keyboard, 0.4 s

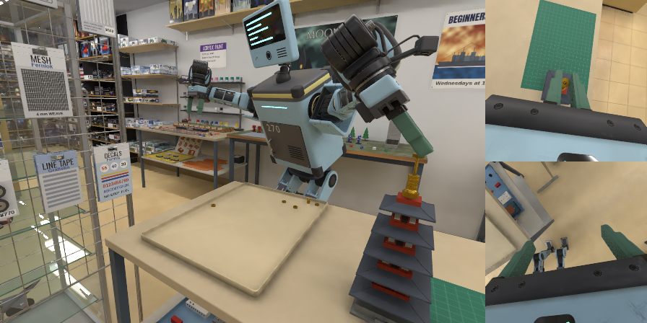R -238 72 1241, -14 98 -11, -58 1 81, 110. L 288 68 386, 52 77 -36, -58 1 -82, 14. Base. Camera 386, 1 25 97, 100 -3 0

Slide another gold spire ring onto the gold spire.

L> a1 f9 x13
